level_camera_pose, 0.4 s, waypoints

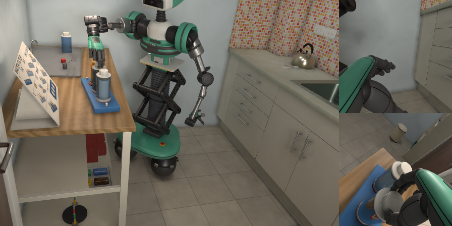R -310 500 1417, 0 100 -1, 44 -1 -90, 39, tips 15 21 124, 24 75 126, 6 75 126, -10 40 66, -21 39 59. L 374 1024 1927, 65 55 53, 27 48 -83, 96, tips 15 12 123, 21 -106 124, 4 -106 125, -13 -107 122, -28 -104 102. Base. Camera 1532, 6 47 88, 99 -12 0
R422625604500600499544499410039t500500500i500500500m500500500r500500500l500500500 L593756732565555553527548417096t500500500i500500500m500500500r500500500l500500500 B500500500

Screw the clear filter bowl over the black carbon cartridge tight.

R422625605500600499544499410021t501518495i499489498m500490496r500500495l501501495
